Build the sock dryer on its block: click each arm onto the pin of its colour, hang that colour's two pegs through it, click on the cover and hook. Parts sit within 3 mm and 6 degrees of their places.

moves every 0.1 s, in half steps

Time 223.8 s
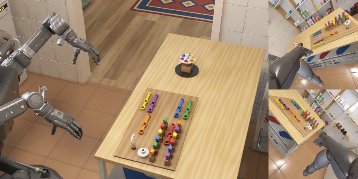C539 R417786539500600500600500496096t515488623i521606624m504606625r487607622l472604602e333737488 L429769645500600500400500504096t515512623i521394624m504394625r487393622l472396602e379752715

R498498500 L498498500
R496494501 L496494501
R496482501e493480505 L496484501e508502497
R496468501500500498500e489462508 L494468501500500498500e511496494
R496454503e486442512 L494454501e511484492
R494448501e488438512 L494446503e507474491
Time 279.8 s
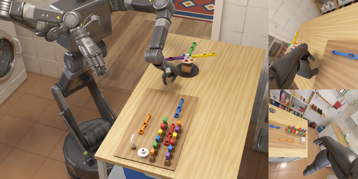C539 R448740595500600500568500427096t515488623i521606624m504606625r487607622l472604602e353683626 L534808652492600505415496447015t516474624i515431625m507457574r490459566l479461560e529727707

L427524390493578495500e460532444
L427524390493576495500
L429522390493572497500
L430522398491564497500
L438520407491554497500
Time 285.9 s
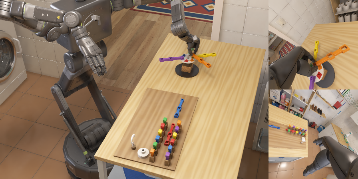C539 R448740595500600500568500427096t515488623i521606624m504606625r487607622l472604602e353683626 L570799704500600500423500436003t516465624i517440625m507455563r490457555l478458550e545735765

hold
hold
hold
L498498498
L496498499
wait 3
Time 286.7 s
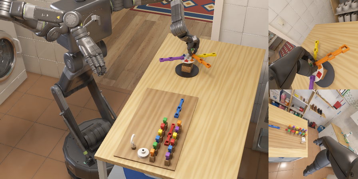C539 R448740595500600500568500427096t515488623i521606624m504606625r487607622l472604602e353683626 L570799704500600500423500436003t516465624i517440625m507455563r490457555l478458550e545735765

L497506505493496495500
L495514509487494492500
L495520509487494492500
L497518505
L498516500
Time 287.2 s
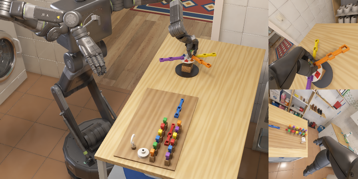C539 R448739595500600500568500427096t515488623i521606624m504606625r487607622l472604602e353683626 L570803705504600493425499434003t516465624i517440625m507455563r490457555l478458550e544737768

L498516498
L500514498
L500514498e501498496
L499514496504500501500
L499514492510500500500
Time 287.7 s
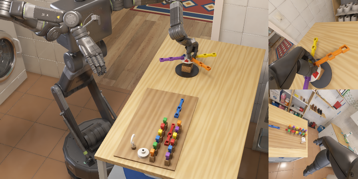C539 R448739595500600500568500427096t515488623i521606624m504606625r487607622l472604602e353683626 L570807704504600494425499434003t516465624i517440625m507455563r490457555l478458550e545738766

L498514490512500500500
L499514492510500500500
hold
L498512498
hold
hold
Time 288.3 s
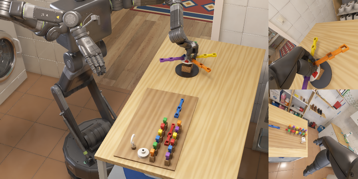C539 R447739595500600500568500427096t515488623i521606624m504606625r487607622l472604602e353683626 L570808703505600500425503434002t516464624i516439625m507455563r490457555l478458550e545738761

L500502498502504502500
L500494498
L500492498500504502500
L498490498
L498490498
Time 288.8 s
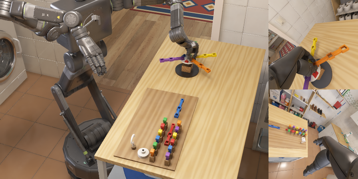C539 R448740595500600500568500427096t515488623i521606624m504606625r487607622l472604602e353683626 L570807703503600501424503436002t516464624i516439625m507455563r490457555l478458550e545738761

hold
L498500498
L498506498
L498510500
L498512500
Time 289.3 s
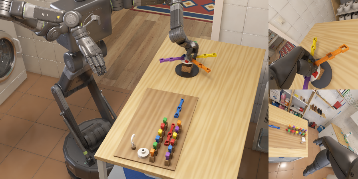C539 R448739595500600500568500427096t515488623i521606624m504606625r487607622l472604602e353683626 L570807703504600500424503436002t516464624i516439625m507455563r490457555l478458550e545738761

L500512498
L500516498
hold
hold
Lt504487495i502517494
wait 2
L498504500500498502500
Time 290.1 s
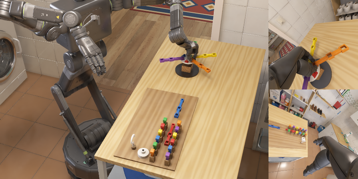C539 R447739595500600500568500427096t515488623i521606624m504606625r487607622l472604602e353683626 L570808703504600500424503435002t515464623i515439625m507455562r490457555l478458550e545739761

L498494500500496502500
L500490498
L500490498
L498490498
hold
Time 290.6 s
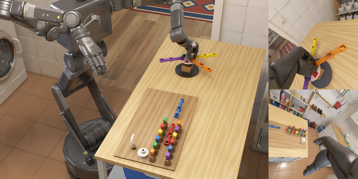C539 R448739595500600500568500427096t515488623i521606624m504606625r487607622l472604602e353683626 L570807703503600501425503434003t516464623i515439625m507455562r490457555l478458550e545738761

L498500498
L500506498
L498510498t502486495i503517494
L498512498
L498512498
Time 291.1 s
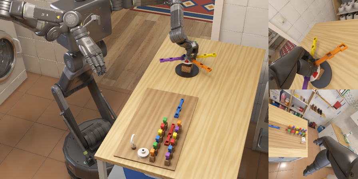C539 R448739595500600500568500427096t515488623i521606624m504606625r487607622l472604602e353683626 L570807703504600501425503434002t516464623i516439625m507455562r490457555l478458550e545739761

L500514498
L500514498
hold
hold
hold
L498504500500508502500
